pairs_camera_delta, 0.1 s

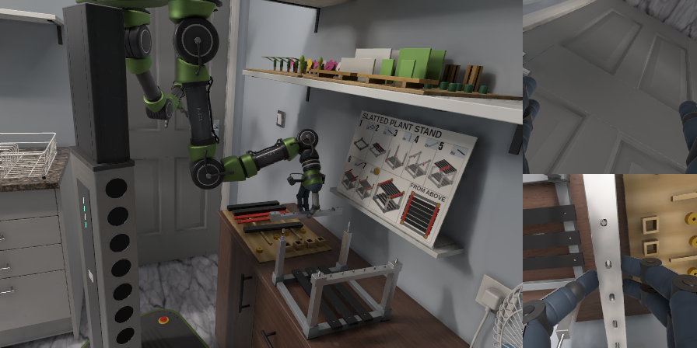R 156 129 1116, -9 94 32, -35 -33 88, 17, tips 0 -17 144, 12 17 146, -12 17 147. L -497 -315 1948, -6 68 73, -76 45 -47, 126, tips 0 75 145, 12 -74 147, -12 -74 147. Base. Camera 1471, 8 -94 -32

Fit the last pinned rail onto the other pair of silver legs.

R: position x=+16 y=-1 z=-48 rotation rx=-0.5 ry=+0.2 rz=-0.1 grip=-15 thumb thumb_x=+0 thumb_y=+13 thumb_z=-5 index index_x=+0 index_y=-12 index_z=-4 middle middle_x=+0 middle_y=-12 middle_z=-4 | L: position x=+0 y=+0 z=+0 rotation rx=+0.1 ry=+0.0 rz=+0.0 | base forward=+0 left=+0 turn_left=+0.0
